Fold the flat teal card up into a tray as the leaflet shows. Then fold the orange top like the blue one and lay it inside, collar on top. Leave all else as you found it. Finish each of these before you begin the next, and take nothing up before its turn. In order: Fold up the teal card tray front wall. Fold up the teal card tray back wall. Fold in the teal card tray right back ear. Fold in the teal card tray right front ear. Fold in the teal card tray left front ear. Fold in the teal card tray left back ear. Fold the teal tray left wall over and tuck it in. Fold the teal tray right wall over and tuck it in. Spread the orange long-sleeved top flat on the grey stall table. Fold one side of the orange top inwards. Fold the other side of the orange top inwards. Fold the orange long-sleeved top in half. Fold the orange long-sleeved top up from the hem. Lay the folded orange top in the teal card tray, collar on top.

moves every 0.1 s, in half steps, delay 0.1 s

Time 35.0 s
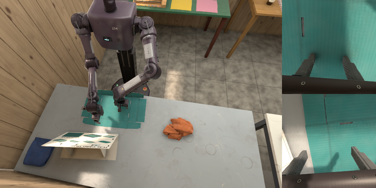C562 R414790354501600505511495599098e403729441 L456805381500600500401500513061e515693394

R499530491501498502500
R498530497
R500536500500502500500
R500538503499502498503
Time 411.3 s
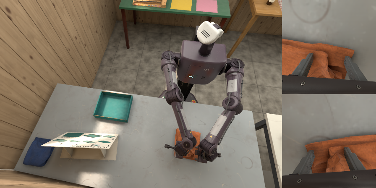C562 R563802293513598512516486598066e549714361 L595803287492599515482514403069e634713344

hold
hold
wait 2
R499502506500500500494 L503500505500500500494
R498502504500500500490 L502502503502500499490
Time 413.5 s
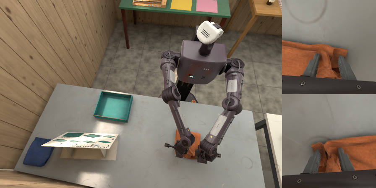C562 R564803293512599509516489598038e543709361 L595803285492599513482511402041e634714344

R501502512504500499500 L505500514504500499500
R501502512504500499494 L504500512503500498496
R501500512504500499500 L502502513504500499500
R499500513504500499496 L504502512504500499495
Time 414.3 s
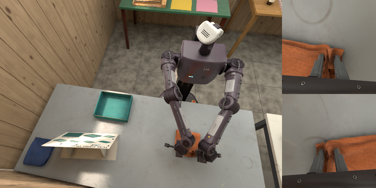C562 R564803295513598514516484597021e545710361 L596803287493598518482517403022e630715345

R501500512 L504500512
R500502510 L502500513
hold
hold
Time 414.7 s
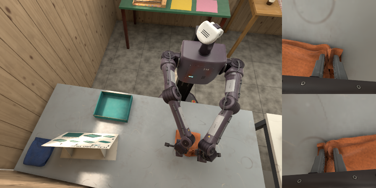C562 R564803296514598514516484597018e544709361 L596803288493598519482517403018e631715345

hold
R499500508500500500495 L504500509500500500495
R500500510500500500491 L504500512500500500491
R499500513
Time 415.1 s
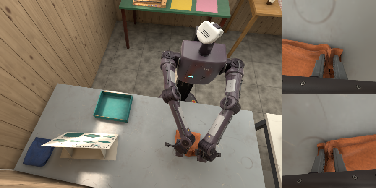C562 R564803296514598514516484597018e543709361 L596803289493598519482517403018e631714344

L505500511
hold
hold
hold
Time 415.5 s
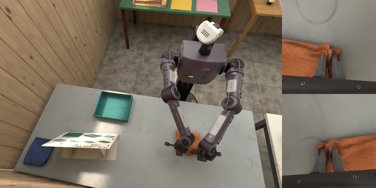C562 R564803297514598514516484597013e542708361 L596802290493598519482517403011e633713344

R500502507503500500490 L502502506500500500494
L502502506500500500494
R501502504500500500494
R499502506500500500494
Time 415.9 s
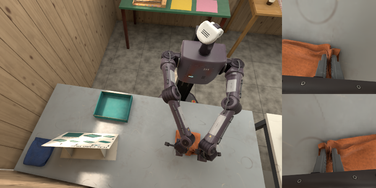C562 R564803297514598515516483597012e543709361 L596802290493598519482518403009e633714344

R499502506500500500494
hold
hold
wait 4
R501490509 L503490508497500500500
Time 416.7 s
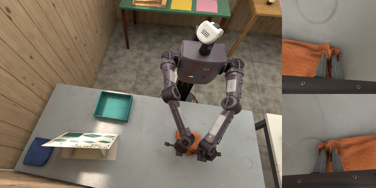C562 R564803297514598514516484597012e542709361 L596802290493598519482518403009e633714344

R501478512498500501500 L503478508
R501470512 L506472508498498501500
R500468514498500501500 L504468512497500502500
R500466514496500501500 L505466514496500501500
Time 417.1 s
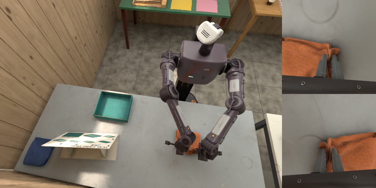C562 R565798298513598513516485597011e539705362 L596798290492598517482516403008e637710343

R502464516 L506464515
R500464517498500501500 L504464517497500500500e522470499
R500464517498500501500 L504466519496500501500e527466500
R504466519497500500500 L505468521496498501500
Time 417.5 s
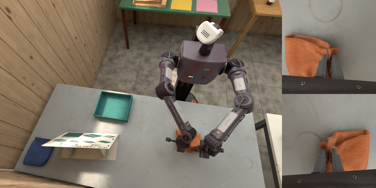C562 R565790301512599510517488598011e533698363 L597790293492599514481513403008e645703342

R504468519496500501500 L504468519
R502472520 L504470519498500501500
R501474522498498501500 L505474521497500500500e516472506
R503476522497500500500 L505476521497500500500
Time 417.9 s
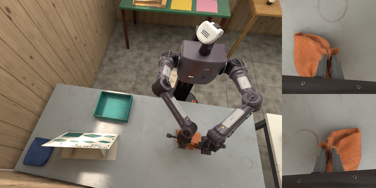C562 R566784304512599508517490598011e528693366 L597784296492599512482510402008e653697342

R502478520497500500500 L505478521497500500500
R502486513 L502486513498500501500
hold
L501500502
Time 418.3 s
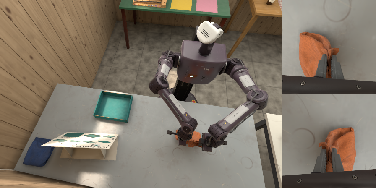C562 R566780308512599506516492598011e523690368 L598780299491599510482508402008e657692343

hold
hold
hold
hold
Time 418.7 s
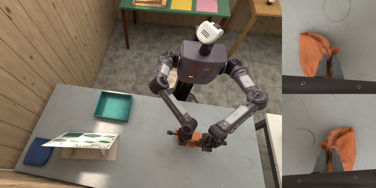C562 R566780307512599506516492598011e524690368 L598780299491599510482509402008e657693343

hold
R498500501
hold
hold
hold
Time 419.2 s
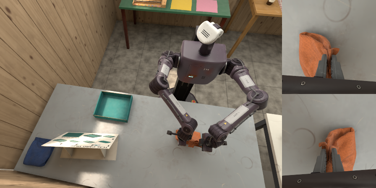C562 R566781307512599506516492598011e524690368 L598780299491599510482509402008e657693343

hold
R500486514498500501500 L503486515
R501472526497500502500 L504474527497498500500
R503466532496500501500 L506470533496498501500
R505468531 L507470534496500501500e521476509
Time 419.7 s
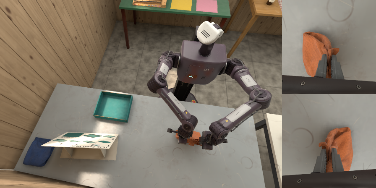C562 R566777310511599504517494598011e521688370 L598777303491599509482507402008e660691344

R505468531498500501500 L508470531497500500500e516468513
R506470533497500502500 L508470531497500500500e518474512
R505470535 L508470536497500500500e523482511
R506470540497500500500 L508470539496498501500e525486511
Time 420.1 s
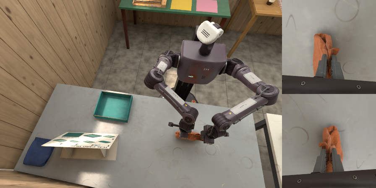C562 R568770317511599502517496598011e516684374 L600771310491599506482504402008e666685346

R506468540497500500500 L506468540e524484513
R506466540497500500500 L506466540497500500500e519476516
R506464540498500501500e489476520 L508464539497500500500e516468518
R506464540498500501500e495468523 L509464540e516472518
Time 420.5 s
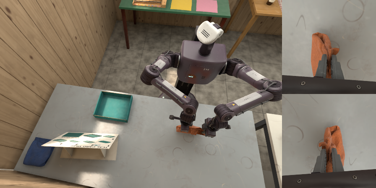C562 R569763326511599499517499598011e511680379 L601763318490599503483501401008e673680350

R506462540e497466527 L506462540e516480516
R506462540e495472523 L506462540498500501500e516484516
R505464538 L508464539e514476520
R505466538498500501500 L507466537e510470525
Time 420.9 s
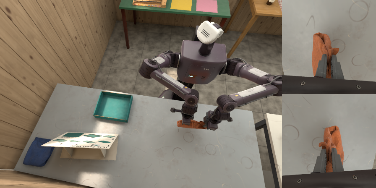C562 R570755334510599499518500598011e509673385 L603755326490599502483500401008e677675354

R505468538e495478523 L505468538e508476521
R506470540e498470528 L506470540499500498500
R506472540e496478525 L506472540
R503474539e492488520 L505474538500500500500e509482520
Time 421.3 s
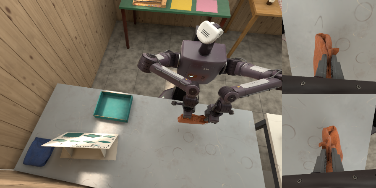C562 R571749342510599498518501598011e507668391 L604749335490599501483500401008e681669359

R502476538e490492517 L505476538e507476524
R504476537e490492517 L504476537e509482520
R505478538 L504480537e509490513
R503482535 L504482534
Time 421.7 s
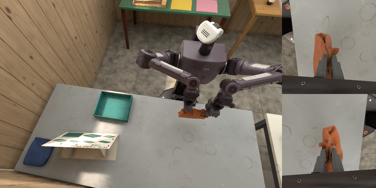C562 R572743350510599498518501598011e505666395 L605743343490599501483500401008e683665364

R502488520 L503488522
R500496507 L501496509
hold
hold
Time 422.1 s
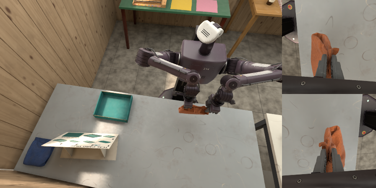C562 R573742354510600498518500598011e503665398 L605742346490599502483500401008e685664366

hold
hold
hold
hold
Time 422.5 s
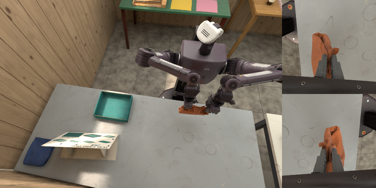C562 R573742354510600498518500598011e503665397 L605742346490599502483500401008e685664366

hold
hold
hold
hold
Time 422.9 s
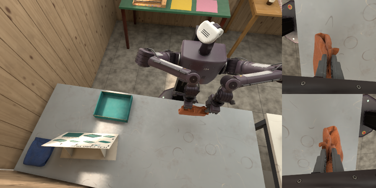C562 R573742354510600498518500598011e503665397 L605742346490599502483500401008e685664366

hold
hold
hold
hold
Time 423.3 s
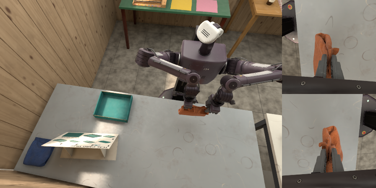C562 R573742354510600498518500598011e503665397 L605742346490599502483500401008e685664366

hold
hold
hold
hold
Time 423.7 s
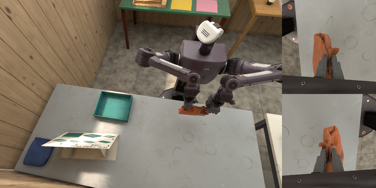C562 R573742354510600498518500598011e503665397 L605742346490599502483500401008e685664366

hold
hold
hold
hold
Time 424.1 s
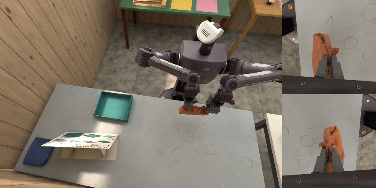C562 R573742354510600498518500598011e503665397 L605742346490599502483500401008e685664366

hold
hold
hold
hold
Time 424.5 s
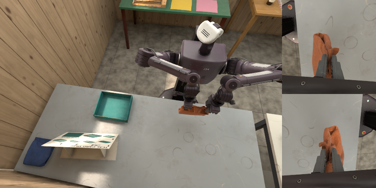C562 R573742354510600498518500598011e503665397 L605742346490599502483500401008e685664366

hold
hold
hold
hold
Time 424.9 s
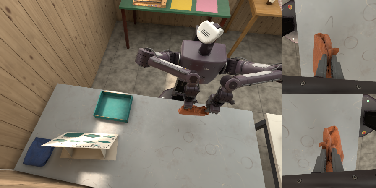C562 R573742354510600498518500598011e503665397 L605742346490599502483500401008e685664366

hold
hold
hold
hold
